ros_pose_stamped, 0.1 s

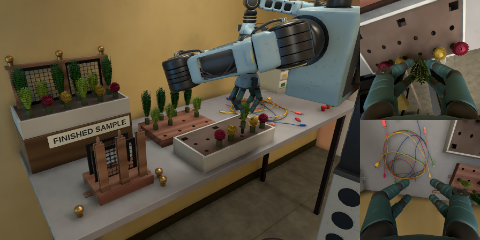R 482 -290 302, 0 0 -100, 0 100 0, 39, tips 19 -28 131, 19 27 131, -19 27 131, -19 -27 131. L 284 27 173, 0 0 -100, -42 -91 0, 20, tips 19 17 131, 19 -19 131, -19 -19 130, -19 18 130. Base. Camera -190 871 552, 63 -66 -41, -73 -69 0
right_pose: {position: {x: 0.4825, y: -0.2898, z: 0.3020}, orientation: {x: 0.000, y: -1.000, z: 0.000, w: 0.001}}
right_gripper: {position: 0.0388}
right_thumb: {thumb_x: 0.0186, thumb_y: -0.0278, thumb_z: 0.1310}
right_index: {index_x: 0.0186, index_y: 0.0272, index_z: 0.1312}
right_middle: {middle_x: -0.0186, middle_y: 0.0272, middle_z: 0.1312}
right_ring: {ring_x: -0.0186, ring_y: -0.0272, ring_z: 0.1312}
left_pose: {position: {x: 0.2841, y: 0.0273, z: 0.1732}, orientation: {x: -0.976, y: 0.217, z: 0.000, w: 0.001}}
left_gripper: {position: 0.0202}
left_thumb: {thumb_x: 0.0186, thumb_y: 0.0174, thumb_z: 0.1306}
left_index: {index_x: 0.0186, index_y: -0.0191, index_z: 0.1309}
left_middle: {middle_x: -0.0186, middle_y: -0.0190, middle_z: 0.1303}
left_ring: {ring_x: -0.0186, ring_y: 0.0180, ring_z: 0.1303}
base: {forward: 0.0000, left: 0.0000, turn_left: 0.000}

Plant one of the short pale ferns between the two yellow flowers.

right_pose: {position: {x: 0.4825, y: -0.2897, z: 0.3020}, orientation: {x: 0.000, y: -1.000, z: 0.000, w: 0.001}}
right_gripper: {position: 0.0393}
right_thumb: {thumb_x: 0.0186, thumb_y: -0.0281, thumb_z: 0.1312}
right_index: {index_x: 0.0186, index_y: 0.0276, index_z: 0.1312}
right_middle: {middle_x: -0.0186, middle_y: 0.0276, middle_z: 0.1312}
right_ring: {ring_x: -0.0186, ring_y: -0.0276, ring_z: 0.1313}
left_pose: {position: {x: 0.2845, y: 0.0272, z: 0.1698}, orientation: {x: -0.977, y: 0.213, z: 0.000, w: 0.001}}
left_gripper: {position: 0.0054}
left_thumb: {thumb_x: 0.0184, thumb_y: 0.0144, thumb_z: 0.1295}
left_index: {index_x: 0.0186, index_y: -0.0141, index_z: 0.1297}
left_middle: {middle_x: -0.0186, middle_y: -0.0160, middle_z: 0.1294}
left_ring: {ring_x: -0.0186, ring_y: 0.0149, ring_z: 0.1295}
base: {forward: 0.0000, left: 0.0001, turn_left: 0.000}
